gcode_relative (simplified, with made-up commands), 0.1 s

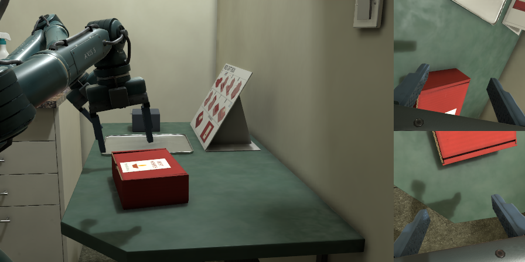R 434 -163 972, 16 3 -99, 97 16 16, 85. L 380 194 959, 64 11 -76, 75 12 65, 80. Base. Camera 467 -985 1185, 13 96 -23, 99 -13 1

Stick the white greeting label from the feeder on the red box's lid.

M2
